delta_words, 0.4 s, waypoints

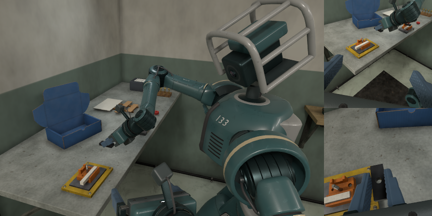R -198 474 750, -74 62 26, 33 -1 94, 21. L -26 349 363, -39 34 86, 92 14 36, 110. Base. Camera 585, 1 39 92, 100 -4 0

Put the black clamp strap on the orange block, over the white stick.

R left 10 down 8 near 45 ccw 3 close 8 L right 0 B500500500
